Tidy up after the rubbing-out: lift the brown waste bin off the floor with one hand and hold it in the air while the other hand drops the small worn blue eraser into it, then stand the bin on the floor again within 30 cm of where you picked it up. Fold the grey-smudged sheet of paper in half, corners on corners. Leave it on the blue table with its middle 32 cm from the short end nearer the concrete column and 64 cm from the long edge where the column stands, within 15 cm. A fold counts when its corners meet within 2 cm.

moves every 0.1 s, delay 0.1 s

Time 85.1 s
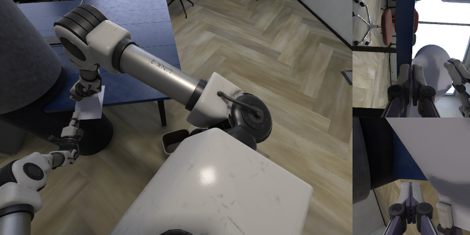C561 R373647359423562515560579487000e453547326 L370664343488502599499400502002e402596255

R496520499
R495519498
R494515498
R494510498
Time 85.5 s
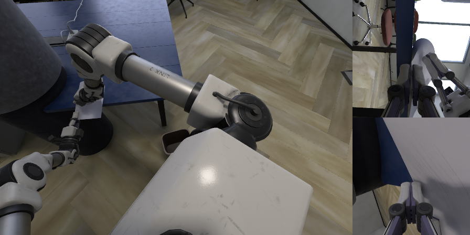C561 R370657358423562516560579487000e452557327 L370664343488502599499400502002e402596255

R495506498
R496504498
hold
R501500499
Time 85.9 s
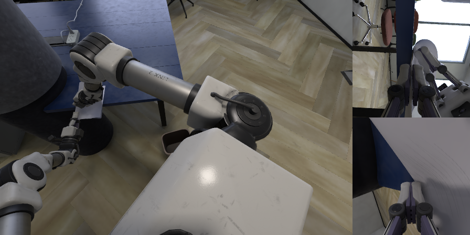C561 R368659358423561516560579487000e451562327 L370664343488502599499400502002e403596255

hold
hold
hold
hold
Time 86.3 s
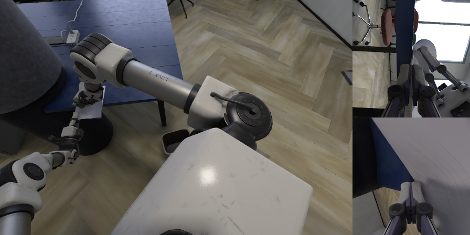C561 R368660358423561516560579487000e451562327 L370664343488502599499400502002e403596255

hold
hold
R501500499
R500500500
R500500504
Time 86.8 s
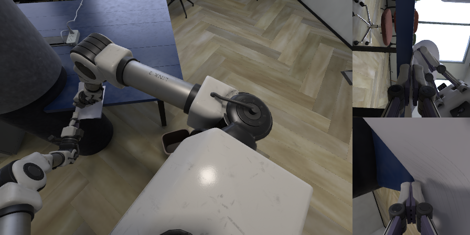C561 R368660358423561516560579487000e451562327 L370664343488502599499400502002e402596255

R500500509
R499500513
R499500516
R498499517
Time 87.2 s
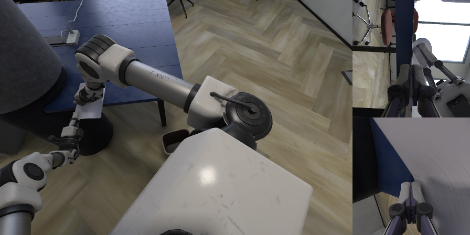C561 R367660363423561516560579487000e452564329 L370664343488502599499400502002e402596255

R499500517
R499500518 L501499498
R499499518
R498499517
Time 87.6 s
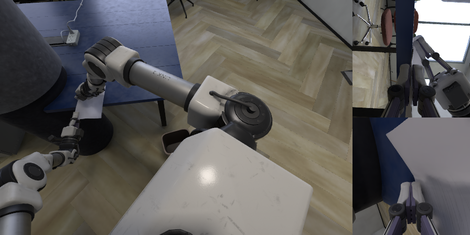C561 R366660371423561515560579487000e454568333 L370664343488502599499400502002e402596255

R498500517
R499499517
R500499517
R499499516
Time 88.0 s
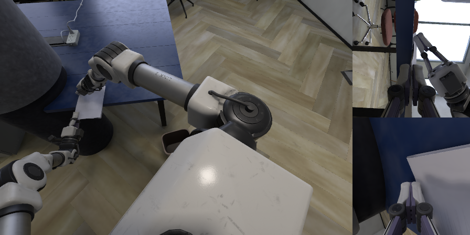C561 R365660379423562515560579487000e456574336 L370664343488502599499400502002e402596255

R500499515
R500499512
R501499508
R502499503
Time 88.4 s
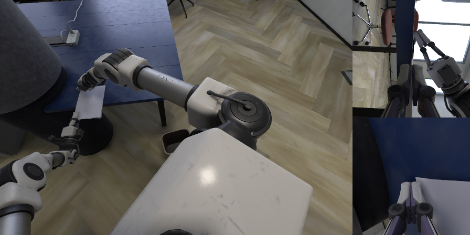C561 R363660385423562515560579487000e459580339 L370664343488502599499400502002e402596255

hold
hold
hold
L501499499501500500522
hold
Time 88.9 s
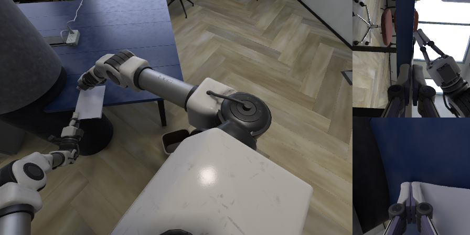C561 R363660386423561516560579487000e459582339 L370664343488502599499400502002e402596255

L500499498500500500500
hold
L501498499
hold
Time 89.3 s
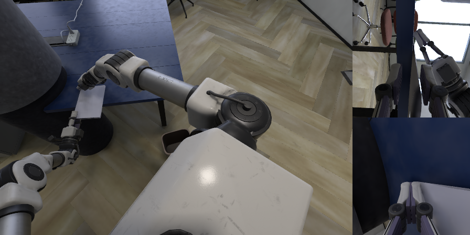C561 R363660386423561516560579487000e459582339 L370664342488502599499400502024e402596255

hold
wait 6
R502500497
R504501498500501500500
R509501504 L501499499
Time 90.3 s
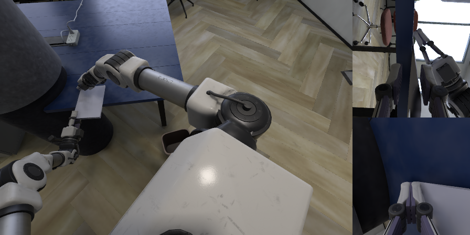C561 R363660386423561516560579487000e459583339 L370664343488502599499400502024e402596255

R515501511500502500500
R521501516500503499500
R525501519500504499500
R526501521500504500500
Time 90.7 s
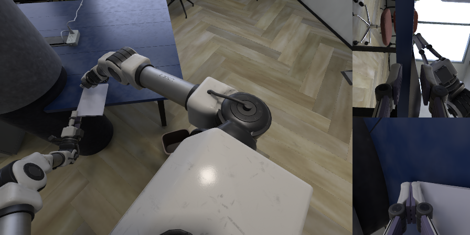C561 R368660391423561518560579486000e461581342 L370664343488502599499400501024e402596255

R526501522500504500500
R527501522500505499500
R527501522500505499500
R526501523500505499500
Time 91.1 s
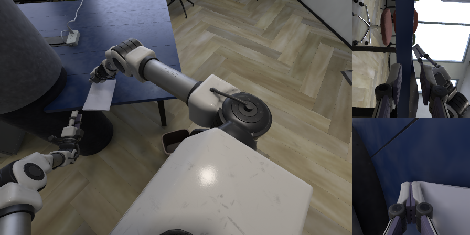C561 R378660401424561523558579482000e465577347 L370664343488502599499400502024e402596255

R526501522500504499500
R526501522500504500500
R526501523500505500500
R526501522500505499500
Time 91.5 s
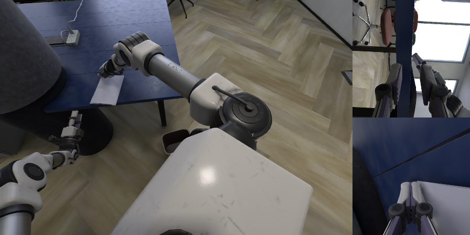C561 R388660412426561528557579478000e470576353 L370664343488502599499400502024e402596255

R526501522500504499500
R525501523500504500500
R525501523500505500500
R526501524501505499500
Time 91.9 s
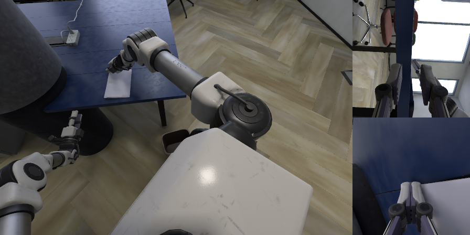C561 R398660422427561532555579475000e476576358 L370664343488502599499400501024e402596255

R526501524501505499500
R526500523500505499500
R526501523500505500500
R524501522500504500500
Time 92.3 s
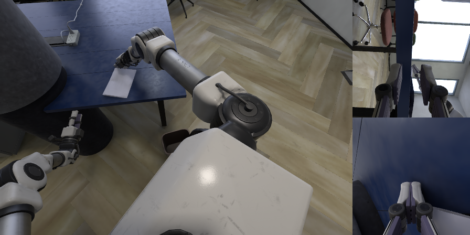C561 R408660433430562537554579471000e481577362 L370664343488502599499400502024e402596255

R522501520500504500500
R519502517501503500500
R515502512501503500500
R509502505
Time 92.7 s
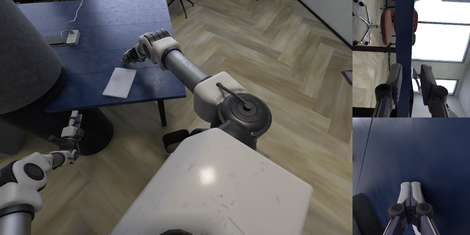C561 R416660442432561540552579468000e486580365 L370664343488502599499400502024e402596255

R505502501
hold
hold
R503493498 L502498486
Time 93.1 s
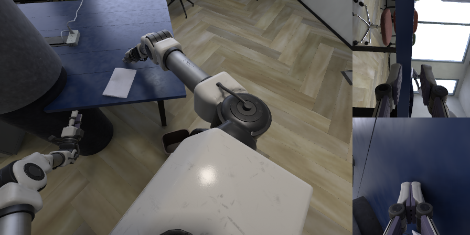C561 R418660444432561542552579468000e487581365 L370664343488502599499400502024e402596255

R503483497 L504498473
R502472492 L506496463
R502469485499501499500 L506493456500500500508
R503472479494507495500 L507486453
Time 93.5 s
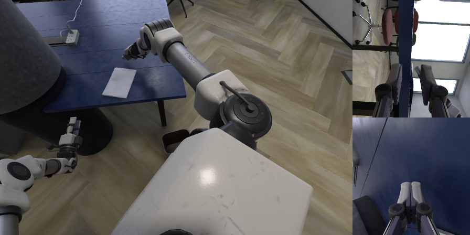C561 R419653442433561542552579467000e488572365 L372663330487502599499400502024e399590253

R505478473490514491500 L509479456501501500516
R506476464491518488500 L510472459
R508475457493518487500 L510469463501501500512
R510479459497515489500 L509473471
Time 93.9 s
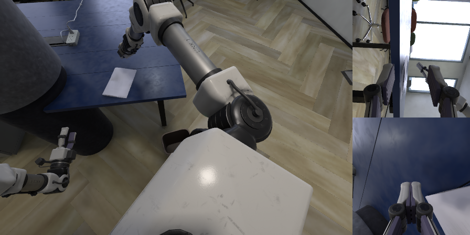C561 R420643431451574546552567448000e485552362 L376654312487502599499400502046e393576250

R509485467501510491500 L506480479
R507489473503508493500 L505484484
R506490474503508493500 L505484484501500500505
R507488471506508493500 L506480479
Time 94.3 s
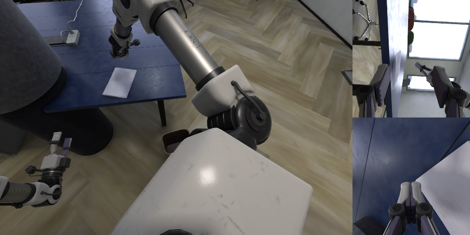C561 R423637419468578553551562440000e481537354 L379645303487502599499400502058e389566247

R508484466511508493500 L508475473
R508482463514506495500 L508474472
R507481461516504497500 L507477476
R506482462517502501500 L505485485
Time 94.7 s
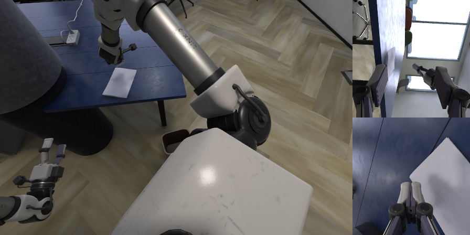C561 R426630406480570568551567446000e474527343 L382636293486502599499400502059e386557243

R505483462517499505500 L502494494
R505484462514496509500
R504485462511493513500
R504486462507492516500
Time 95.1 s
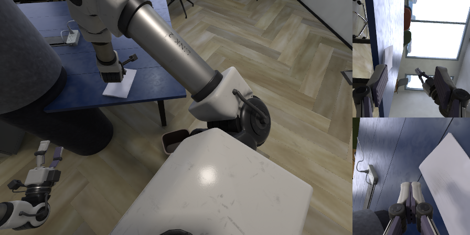C561 R428623389472552581545582464000e466521328 L383633290487502599499400501059e385554240

R503487463502491518500
R503489469499491518500
R502492477497493515500
R501495485497496510500 L501499500
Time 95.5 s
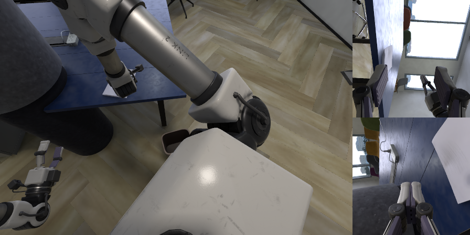C561 R430618375451540577527591470000e464519321 L382633291487501599499400501059e384554240

hold
hold
R500500499500499501500
hold
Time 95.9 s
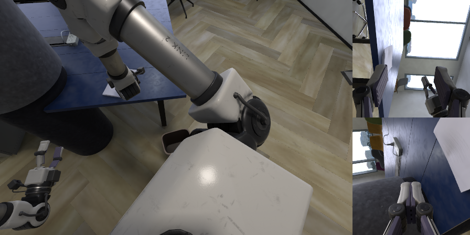C561 R430617373447538576523592469000e464518320 L382633290487501599499400501059e384554240

hold
R501499500
R501501500 L501501499
R501506500e500508501 L501506500e500507500
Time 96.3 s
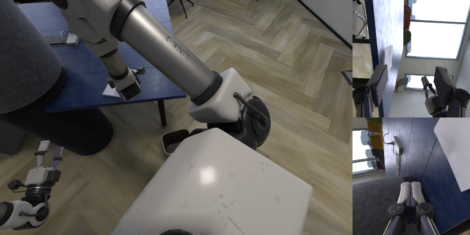C561 R430617373446538575522593469000e464518321 L383633290487501599499400501059e384554240

R501512499e500514500 L501512500e500514500
R501518499e499520500 L501518500e500520500
R500523500e498525502 L500523499e499525500
R500527500e497529503 L501527499e499529500
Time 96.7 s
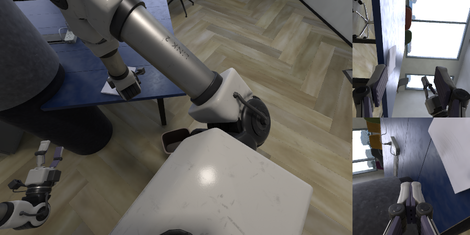C561 R430618373446538575522592469000e464518321 L382634291487501599499400501059e384553240

R501523499e499525502 L501524499e499525500
R502520499e500522501 L501520500e500522500
R501521499e499523501 L501520499e500522500
R501521500e499523501 L501521499e500523500
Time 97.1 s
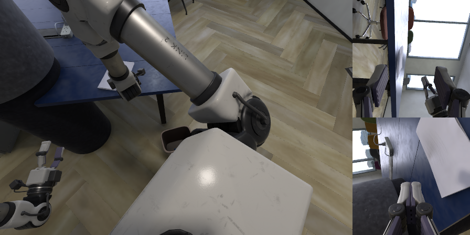C561 R430618373446538575522593469000e463518321 L382635291487501599499400501059e384554240

R501520500e500522501 L501521500e500522500
R501521499e500523501 L501521500e500523500
R501521499e499523500 L501521499e500522500
R501521500e499523501 L501521499e499522499
